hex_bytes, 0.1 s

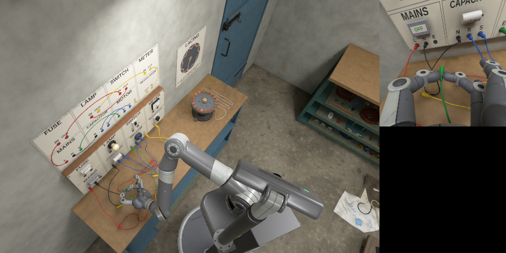R -264 1449 452, -80 33 50, 59 24 78, 4, tips 0 -17 160, 30 94 176, 0 11 161, -30 95 177. Base. Camera 2381, 6 85 53, 100 -7 0

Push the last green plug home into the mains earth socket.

8017FC806800800800FFF800800800800800800800800800800800800800800800
